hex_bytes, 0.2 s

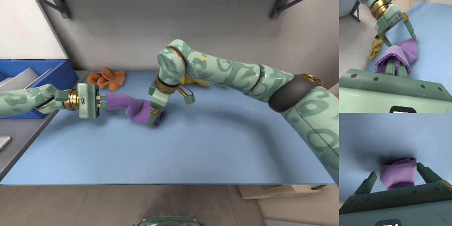R -50 332 291, -32 95 4, -25 -5 -97, 110. L -177 290 292, 95 26 18, -9 77 -63, 6. Base. Head 0 50. Camera 1166, 0 77 64, 100 0 0

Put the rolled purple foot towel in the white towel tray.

808810898800800800005800800800800800800F62800800800800800
